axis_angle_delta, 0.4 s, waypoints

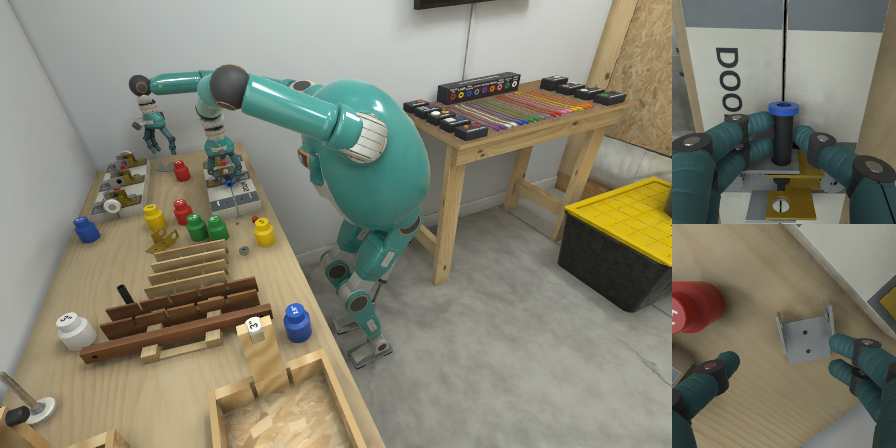R 602 -443 953, 1 1 -100, 70 -72 0, 72, tips 0 -45 145, 12 44 147, -12 45 146. L 410 -125 922, 1 -1 -100, 100 -4 1, 15, tips 0 16 146, 12 -17 146, -12 -16 146. Base. Camera 434 991 1443, -27 -77 -57, -92 38 -7

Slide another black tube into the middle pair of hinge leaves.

right gripper: 7.2; thumb: 0.0 0.0 0.0; index: 0.0 0.0 0.0; middle: 0.0 0.0 0.0
left position: 0.0 0.0 0.0; gripper: 3.2; thumb: 0.0 0.9 0.0; index: 0.0 -0.8 0.0; middle: 0.0 -0.7 0.0
base: 0.0 0.0 0.0
